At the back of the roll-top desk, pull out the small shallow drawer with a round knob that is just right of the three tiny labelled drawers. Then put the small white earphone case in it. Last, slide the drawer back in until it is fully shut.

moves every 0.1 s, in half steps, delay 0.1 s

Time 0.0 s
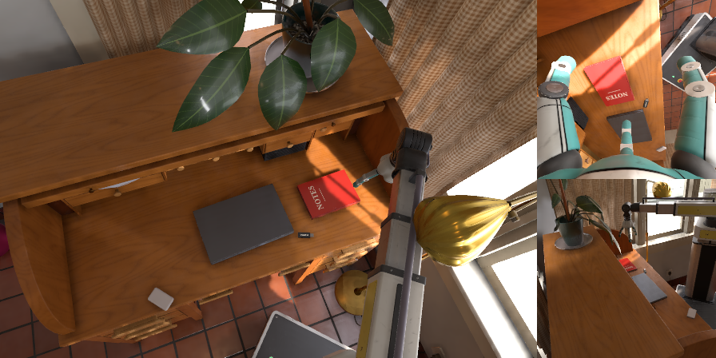C564 R612758374500600500458500409142t500418647i571541647m429541647e605697349

hold
R496500501503504500500t500504500i497498500m503498500
R489500503506512500500t500507500i494497500m506497500
R482500504508520500500t500510500i491495500m509495500
R476498507510526499500t500510500i491495500m509495500
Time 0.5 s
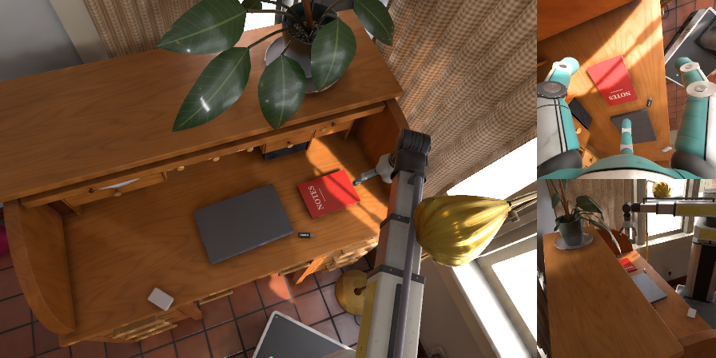C564 R611758374500600503453502412137t500423647i566538647m434538647e604697348

R472498508513530499500t500509500i491495500m509495500
R469498508514534500500t500507500i491495500m509495500
R467496507516534501500t500505500i491495500m509495500
R467496510516534504500t500505500i491495500m509494500
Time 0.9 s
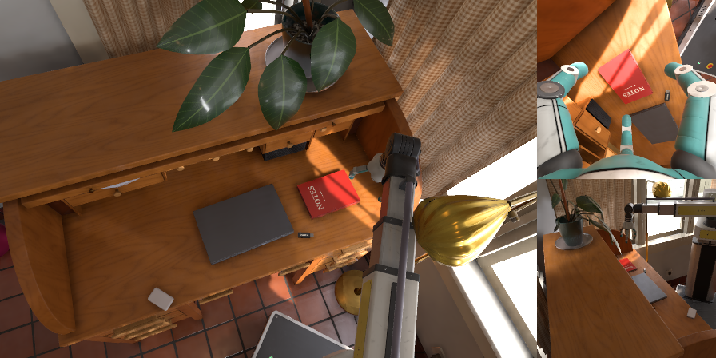C564 R604758376502599512433510426113t500434647i555532647m445532647e598697344

R467494510517534506500t500506500i491494500m509494500
R467494510517534506500t500507500i491494500m509494500
R469494508516534507500t500508500i491494500m510495500
R470492510516534510500t500508500i496498500m504498500
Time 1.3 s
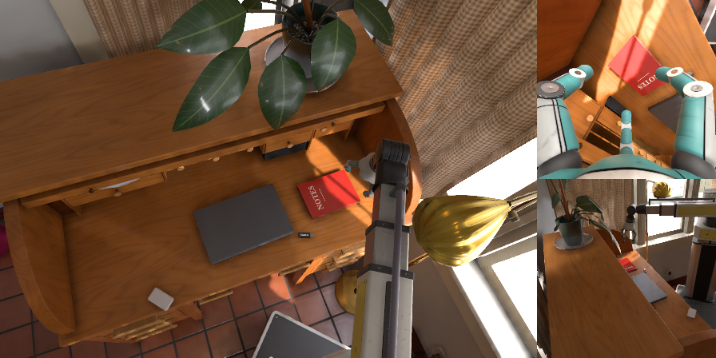C564 R597757378503597523416515447092t500442647i545526647m455525647e592697340

R470492510517532511500t500508500i496498500m504498500
R469490508516532513500t500508500i497499500m502499500
R469490508514532514500t500497500i498499500
R469490508514530514500t500506499i487493498m513493498
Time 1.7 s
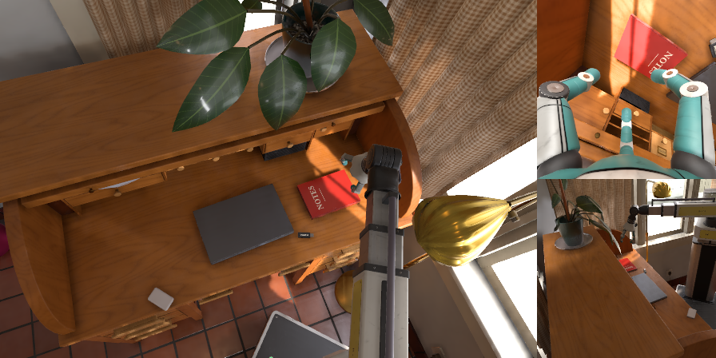C564 R591755381502594534405512471078t500451647i540523647m460523647e586697335

R469488508515530516500t500502500i499499500m501499500
R470488510515530518500t500505500
R470488510514530520500t500502500
R470486510514530520500i503502500
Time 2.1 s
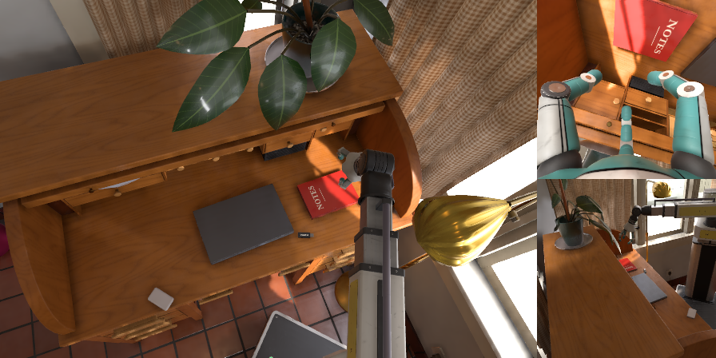C564 R584752383499590543400502495072t500454647i537521647m463521647e582697331

R469486508514528520500
R469486508513528521500
R470484510513526524500
R470484510513526524500
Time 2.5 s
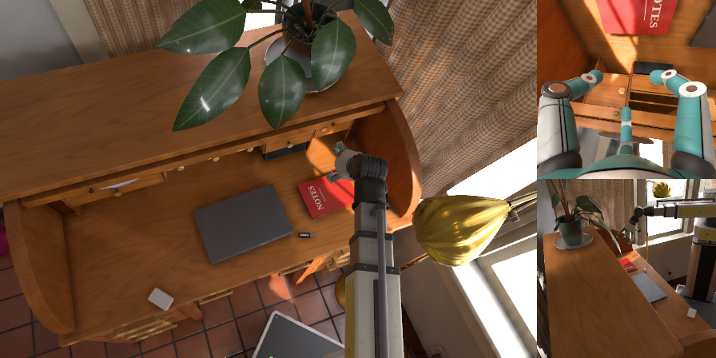C564 R577749385496585553402486516074t500455647i539523647m461522647e578697328

R472484508511526526500
R470482510511524526500
R472482508510524527500
R472482508510524530500
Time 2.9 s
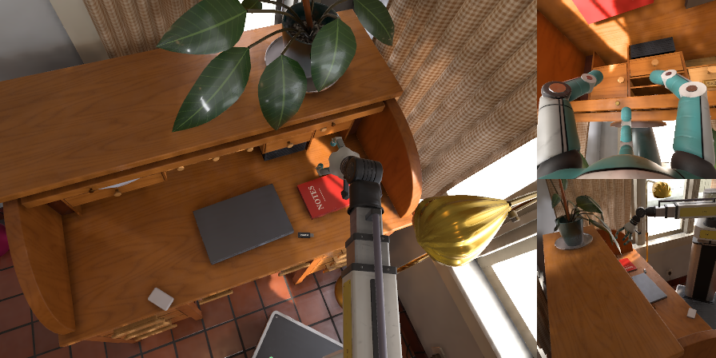C564 R571745388491579561412466532074t500455647i539523647m461522647e575697325

R470480510510522530500
R470480510508520528500
R472480508507520530500
R472480508508520531500
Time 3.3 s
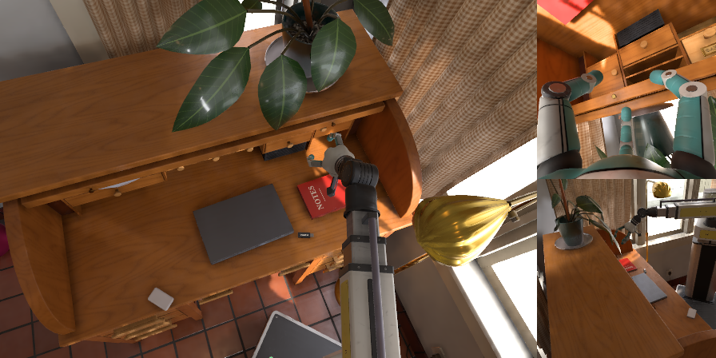C564 R564741390485572568428445542074t500455647i539523647m461522647e572697323

R472480508507520533500
R472480508504518533500
R473478510504518533500
R473478510504516533500
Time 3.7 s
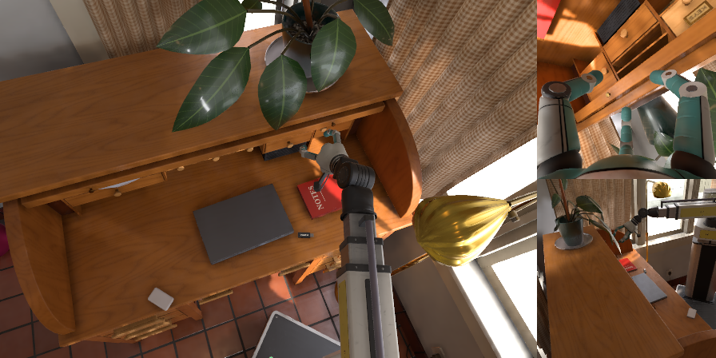C564 R558737392479565573450429549074t500455647i539523647m461522647e570697322

R473478510504514533500
R477480508503512528500
R480484506501510524500
R484488504500508520500
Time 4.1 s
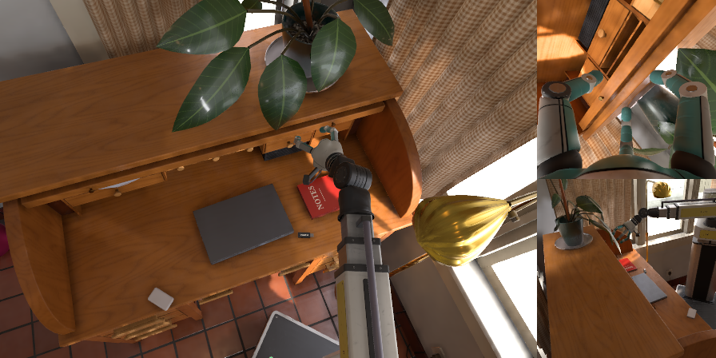C564 R552733394473558577473419552074t500455647i539523647m461522647e569697321

R492492503501506513500
R496496501
hold
hold
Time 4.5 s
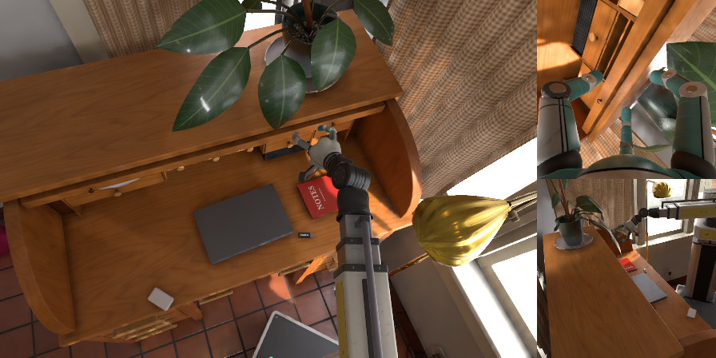C564 R550731394472555578481417552074t500455647i539523647m461522647e568697321

hold
R500502500
R500510500e501512501
R500522500e501522501
R500534500e501534501
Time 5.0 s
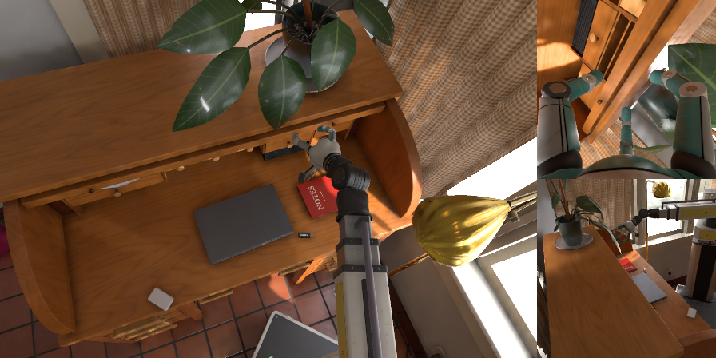C564 R550733394471555578481417552074t500455647i539523647m461522647e568698321

R500544500e501540501
R500552500e500544503
R500556500e500544506
R500554500e501544504
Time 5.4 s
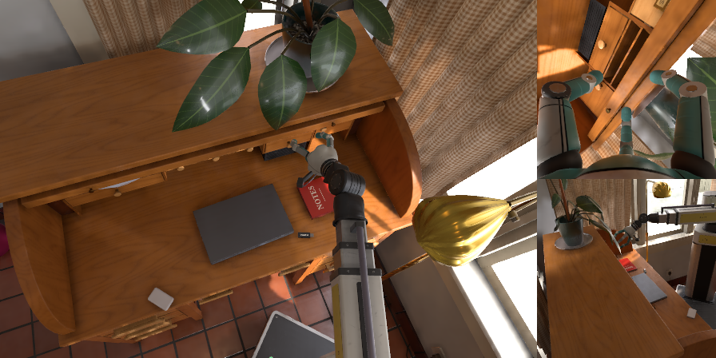C564 R551742394472556578480417553074t500455647i539523647m461522647e568706321

R500554500e500544503
R500550500e501544501
R500552500e501544501
R500552500e501544501
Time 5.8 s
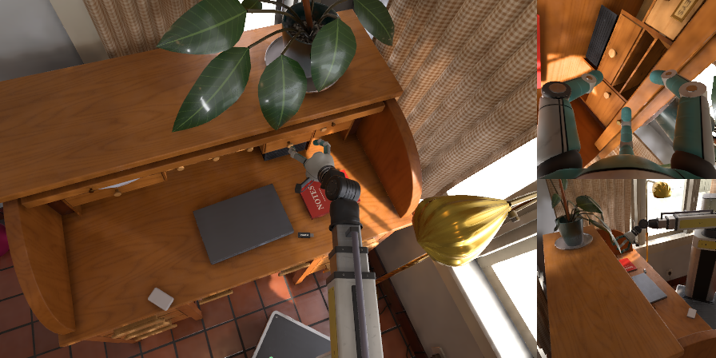C564 R551753395472557577480418553074t500455647i539523647m461522647e568716321

R500550500e501544501
R500548500e500544500
R500550500e501544501
R500552500e501544501
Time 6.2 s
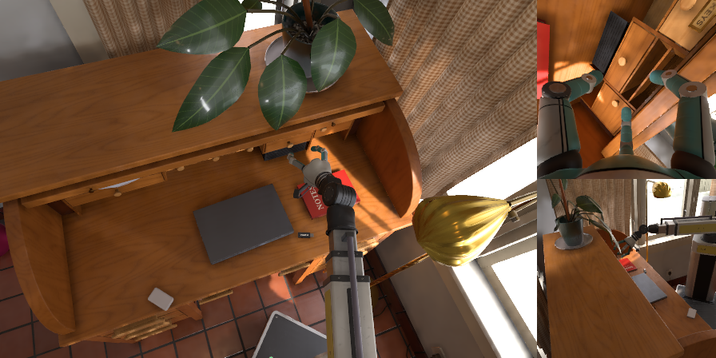C564 R551763394472557577480418553074t500455647i539523647m461522647e568726321

R500550500e501544501
R500550500e500544500
R500550500e501544501
R500550500e500544500
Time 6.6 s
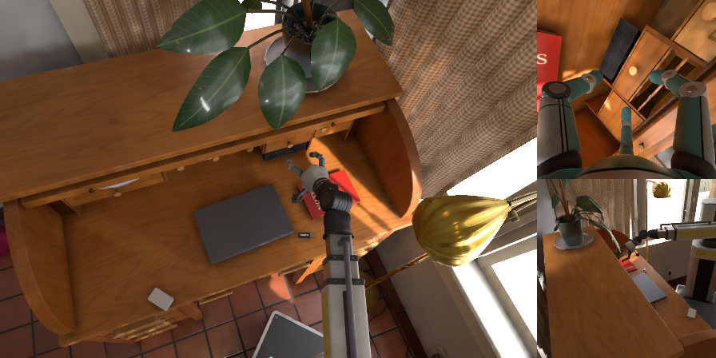C564 R551773395472557577480418553074t500455647i539523647m461522647e568736321

R500544500e501544499
R500534500e501542496
R500522500e503526497
hold
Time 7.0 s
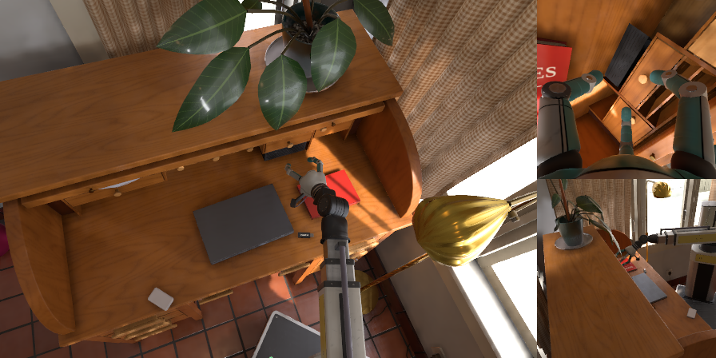C564 R551781395471555578481417552074t500455647i539523647m461522647e568746321

hold
hold
hold
R494502523497500500500t500502500i498499500m502499500
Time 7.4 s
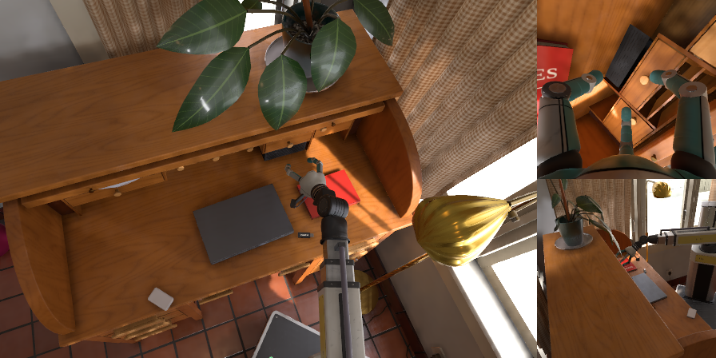C564 R551781395471555578481417552074t500455647i539523647m461522647e568747321

R488506545t500505500i496497500m505498500
R484506561496500499500
R484506564t500505500i495497500m505497500
R483504562t500505500i495498500m505497500
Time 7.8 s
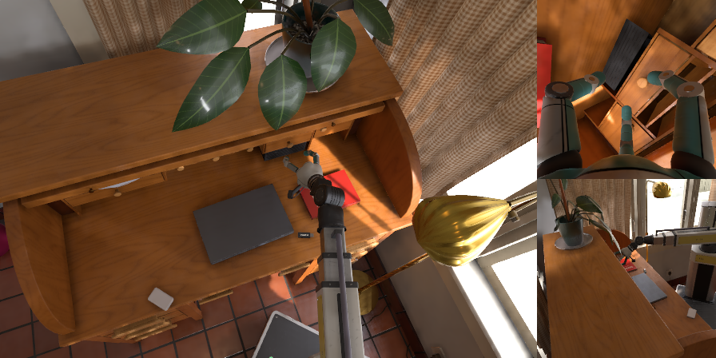C564 R548782404472557577480418554066t500459647i536520647m465520647e566747330

R483502559499500499500t500505500i495498500m505497500
R484502549t500505500i495497500m505497500
R486500540500500500500t500505500i495497500m505497500
R489498528t500505500i495497500m505497500
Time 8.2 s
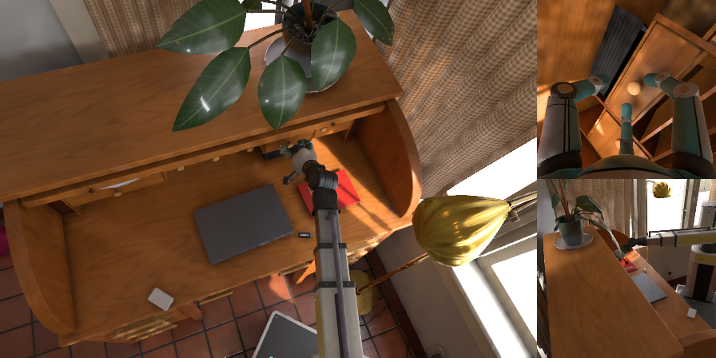C564 R545783416472558576480419554054t500465647i530518647m471517647e563747343

R493500518t500505500i495497500m505497500
R496500510t500505500i495498500m505498500
Rt500505500i495499500m505499500
Rt500505500i495500500m505499500
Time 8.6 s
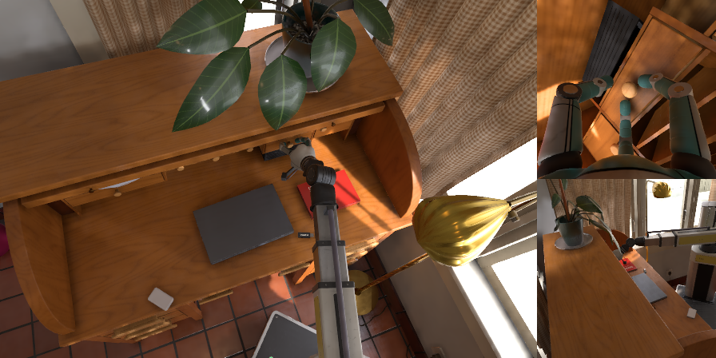C564 R543783419472558577480418554040t500471647i525512646m476511646e562747346

Rt500505500i496500500m505500500
Rt500505500i496500501m505500501
Rt500505500i496500501m504500501
Rt500505500i496500501m504499501
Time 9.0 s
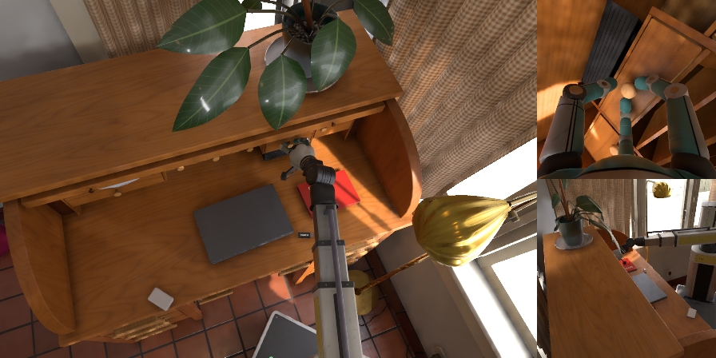C564 R543783419472558577480418554029t500477647i521510646m481509646e562747347

Rt500505500i495500500m505499500
Rt500505500i500502500m505499500
Rt500505500m505498500
Rt500505500m501500500
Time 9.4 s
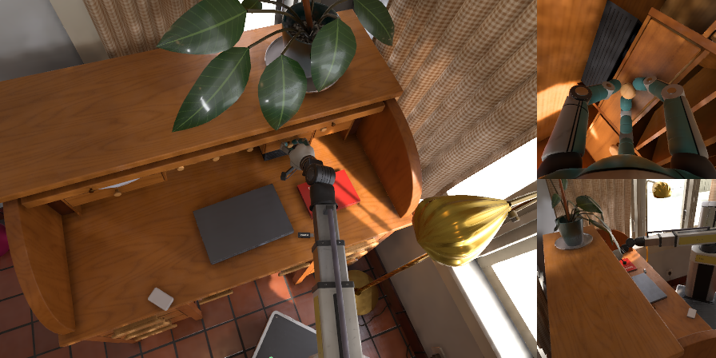C564 R543783419472558577480418554020t500483647i519509646m486507647e562747347

Rt500501499i499502500m502500499
R500500503t500505497i492498497m507497496
Rt500509495i486494494m513493493
Rt500513494i482492492m517491490
Ri484493493m515492491
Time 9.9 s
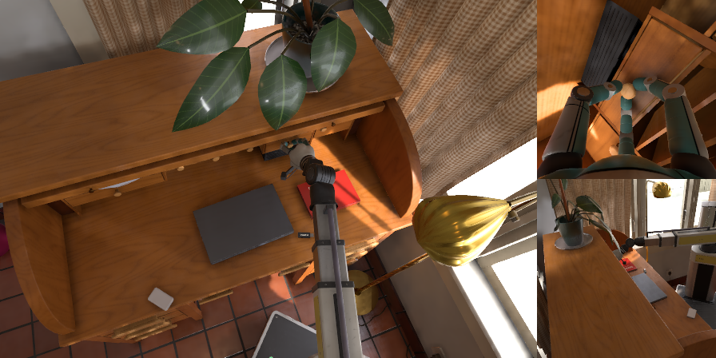C564 R543783420472558577480418554017t500485646i518508645m488507646e562747347

Rt500512494
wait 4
R503500500
hold
hold
R504498490
R509498480
R514498466
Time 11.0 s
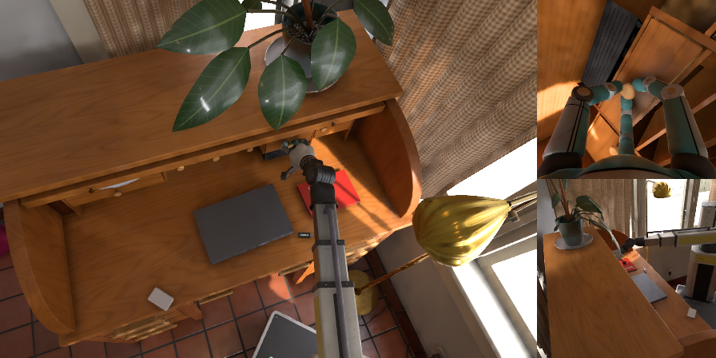C564 R543783419472558577480418554015t500485646i517508645m489506646e562747347

R519500453
R524500439
R526498432
R527498428m513491492
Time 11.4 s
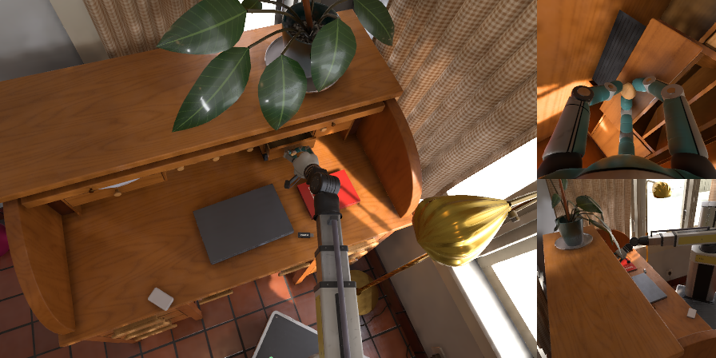C564 R547783410472558576480419554015t500485646i517508645m489506646e565747337

R527500431
R526500435
R521500442
R520500452
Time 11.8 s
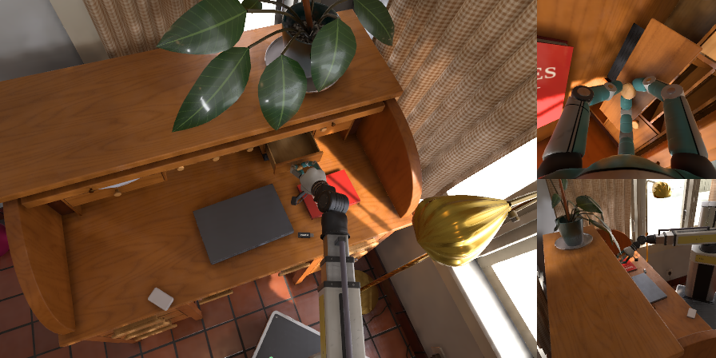C564 R552783396472558576480418554015t500485646i517508645m489506646e569747323

R516500462
R511500472
R509500480
hold
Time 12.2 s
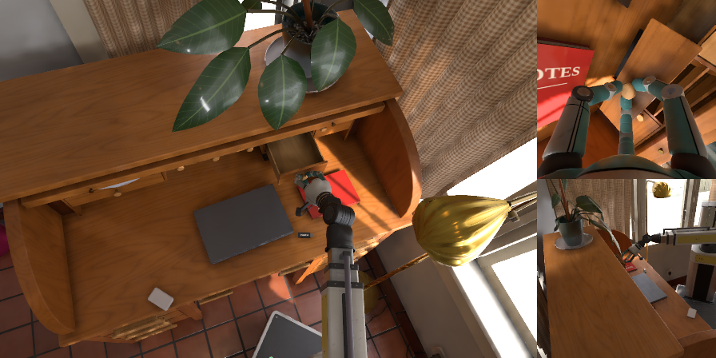C564 R555783387472558576480418554015t500485646i517508645m489506646e571747315

hold
hold
R503500497t500506497i492496497m507496496
R504500496t500499500i499500500m501500500
R504500493i501500500m499500500
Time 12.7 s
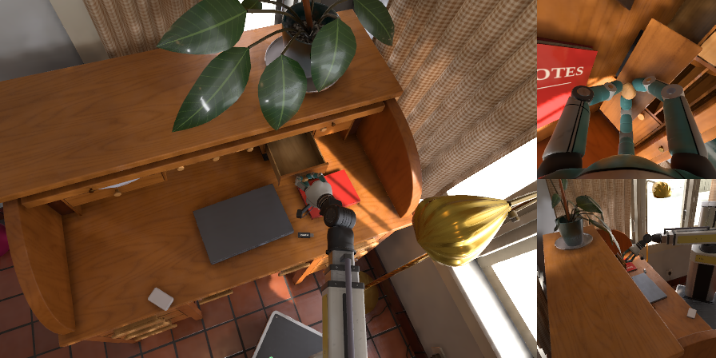C564 R556783386472558576480419554015t500485646i517508645m488506646e572747313

R504500490m499500500
R504500487t500499500i500501500
R506500483i500500499m499500499
R509500477t500495500i502501499m496502499
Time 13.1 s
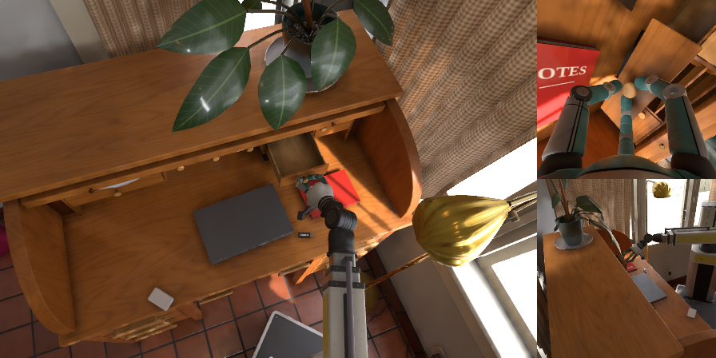C564 R556783384472558577480418554021t500484646i521510647m486507647e572747311

R509502475t500491500i505504499m490506499
R507510470494500497500t500488500i510507500m488508500
R506520466489502497500t500487501i511508501m488508501
R497530460482504496500t500487501i511507501m489507501
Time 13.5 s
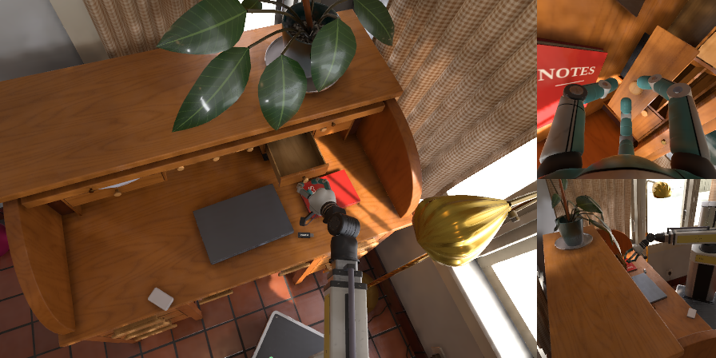C564 R558784378473559576479419556035t500475646i525513646m479511646e574747306

R482536462476508496500t500488500i510507500m489506500
R448534470476516498500t500488500i510506500m489506500
R417526478480522503500t500488500i510506500m489506500
R398514483489524506500t500488500i511506500m489507500
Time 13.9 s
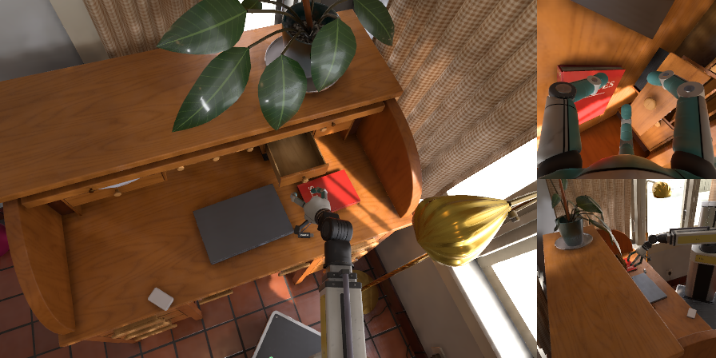C564 R554791371479571567482429568065t500460647i537521647m466519646e567747304

R394504484494526508500t500488500i511506500m489507500
R393500480497526511500t500489500i511506500m489506500
R393498474500524511500t500491500i508505500m492505500
R395496466501524513500i504503500m495503500
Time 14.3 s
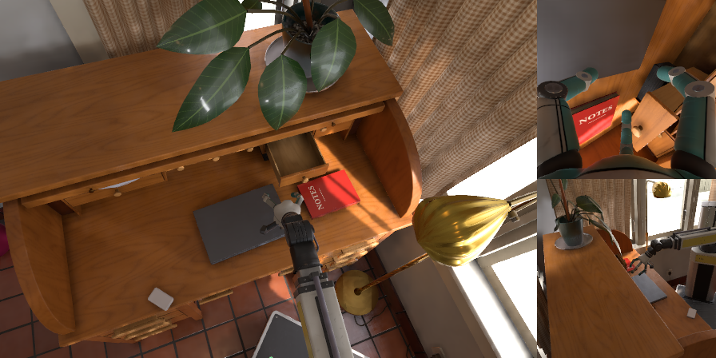C564 R531792367487574567500433574094t500446647i550528647m454527646e545747301

R398494460501524513500i500501500
R401492454504524513500i498499500
R404492449506524514500
R408490442506524514500
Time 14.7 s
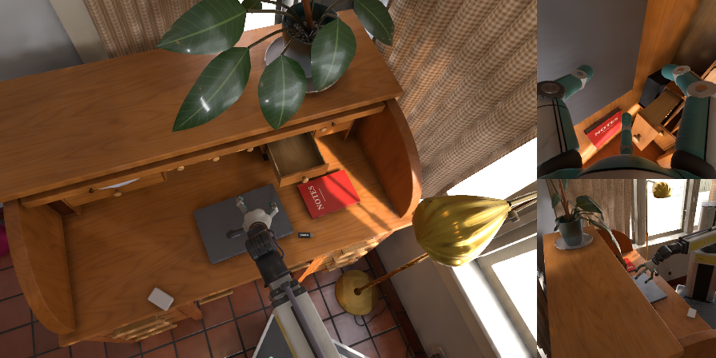C564 R509791358494571570518432571104t500441647i553531647m449530647e525747293

R414490436507526516500
R420488428508526517500
R425486422510528516500
R434484416510528516500
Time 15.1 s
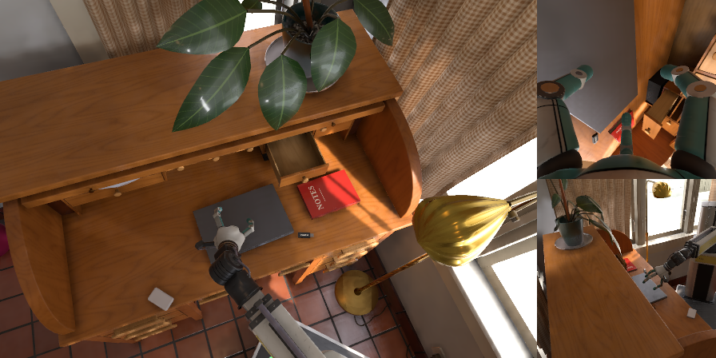C564 R490788344500567574539432562103t500440647i552530647m449530647e508747280

R441484412511530517500
R452482409513530518500
R457482411513530518500
R451484419513530518500
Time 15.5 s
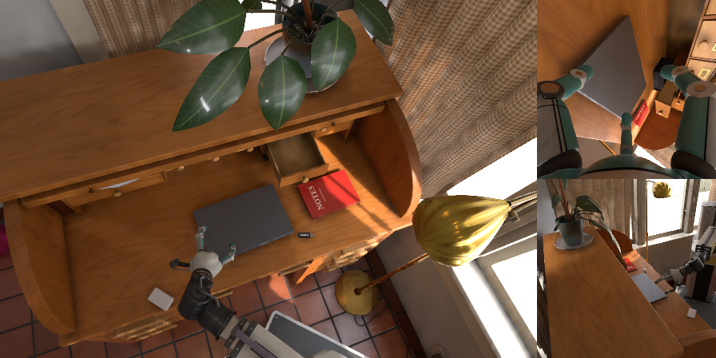C564 R477785325509561579559433545103t500440647i552530647m449530646e493747263

R439484430514530520500
R427486435514530520500
R418486437513530518500
R415488437513530518500
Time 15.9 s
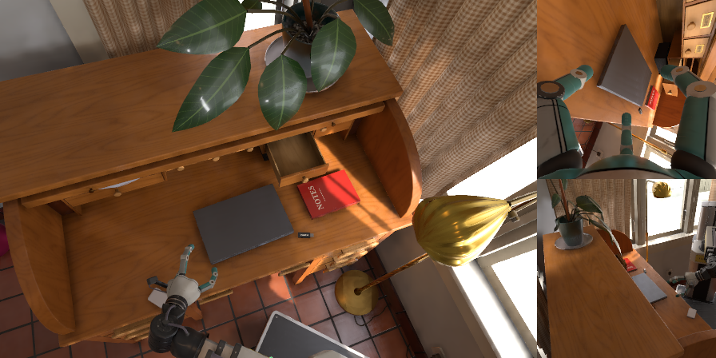C564 R465781309519554582576439523103t500440647i552530647m449530646e477747250

R418490437511528520500
R427494440510524518500
R437496447507522516500
R448498456507518513500
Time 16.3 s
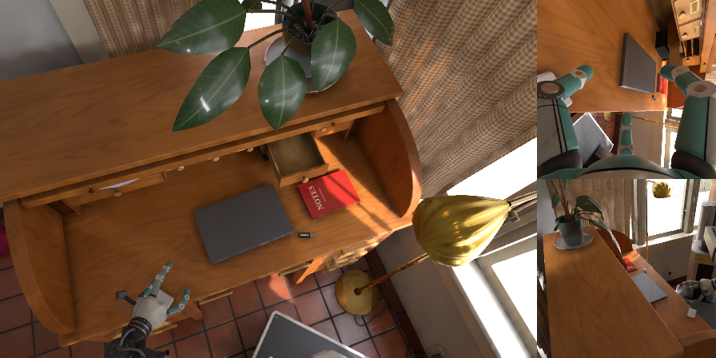C564 R448778295528550582586450501103t500440647i552530647m449530646e455747240

R458498463504514510500
R476500479503508506500
hold
hold
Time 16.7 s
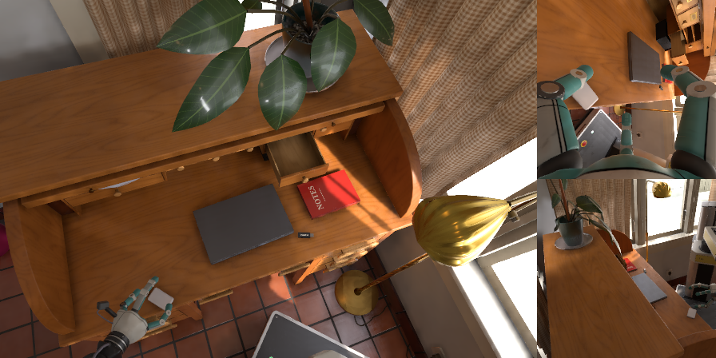C564 R439778287533550580590457490103t500440647i552530647m449530646e444747234

hold
hold
hold
R500504500
R500516500e499516501
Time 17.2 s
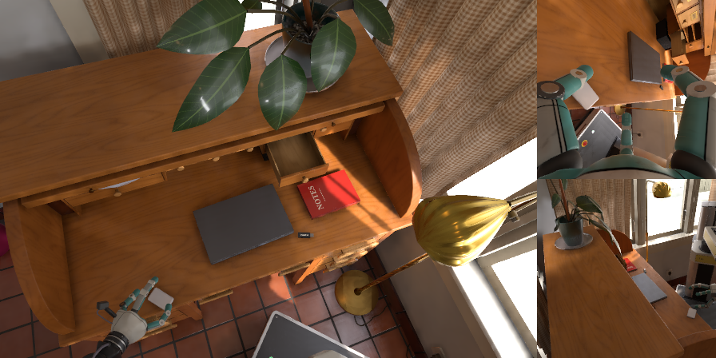C564 R439778287533550580590457490103t500440647i552530647m449530646e444747234

R500532500e499532501
R500548500e500542503
R500556500e500546506
R500558500e500544506
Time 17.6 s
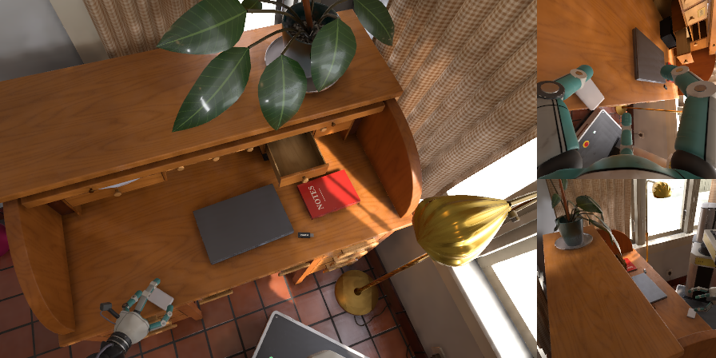C564 R439786287533550580590457490103t500440647i552530647m449530646e444753234

R500552500e500544503
R500550500e499544501
R500542500e497544500
R500530500e497536497
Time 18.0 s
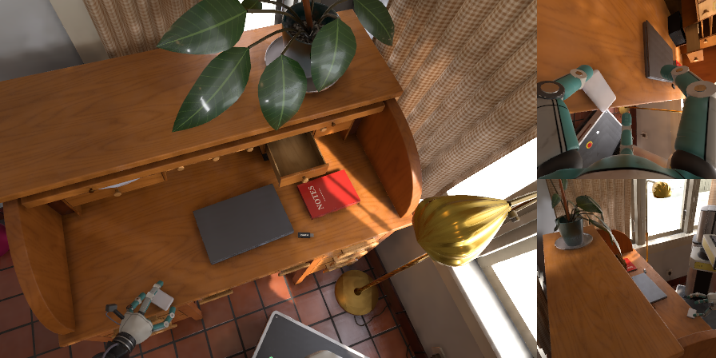C564 R439796287533551579590457491103t500440647i552530647m449530646e444763235

R500512500
hold
hold
hold
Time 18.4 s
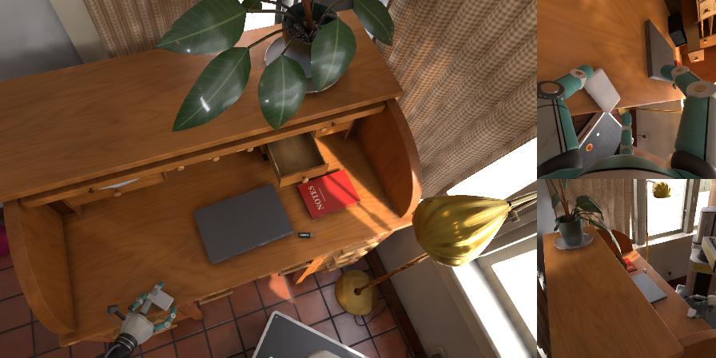C564 R439798287533549580589456490103t500440647i552530647m449530646e444768234

hold
R500502500499502501500
R501504504
R501506507496500501500
R501508507494500503500
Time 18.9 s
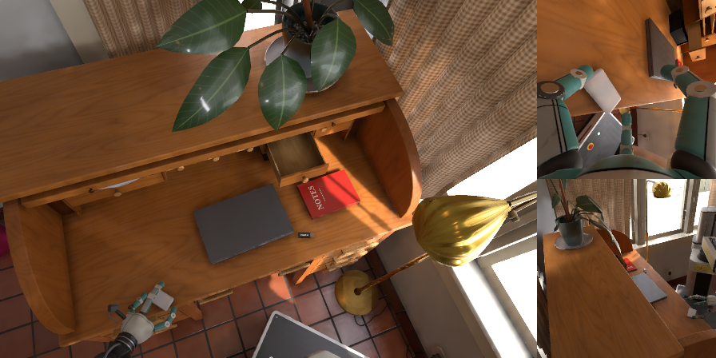C564 R439799288533550580590457490103t500440647i552530647m449530646e444768235

R501508504494500503500
R501508504496500501500
R501510504496500501500
R503510506496500501500
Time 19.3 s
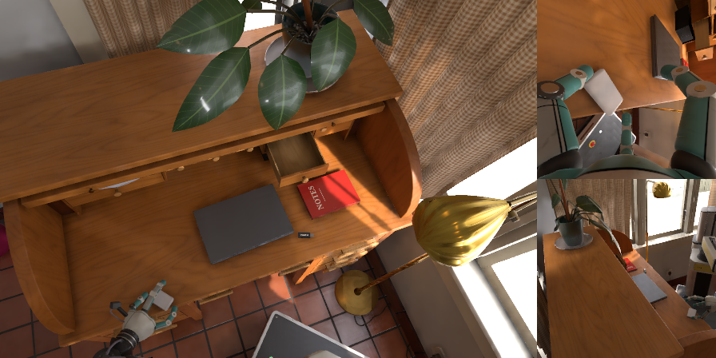C564 R439801289533554577590458491103t500440647i552530647m449530646e444768237

R501510504496500501500
R501510504494500503500
R501510504
R503508503496500501500
